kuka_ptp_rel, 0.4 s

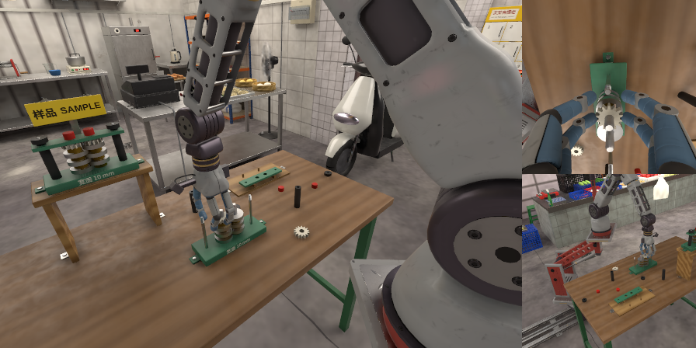R joints 36 35 117 -2 29 14, 650 -288 102, -1 -1 -100, 67 -74 0, 34, tips 19 -25 147, 18 26 147, -18 26 147, -18 -26 147. Torso joints 460. Base. Camera 501 223 516, 5 -87 -49, -100 -5 -2

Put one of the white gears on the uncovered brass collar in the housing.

PTP_REL {A1 -0.12, A2 0.22, A3 -0.01, A4 -0.02, A5 -0.20, A6 0.14}
GRIP(34.4)
SET_middle({middle_x 0.0, middle_y -1.1, middle_z -0.9})
SET_ring({ring_x 0.0, ring_y 1.2, ring_z -0.2})
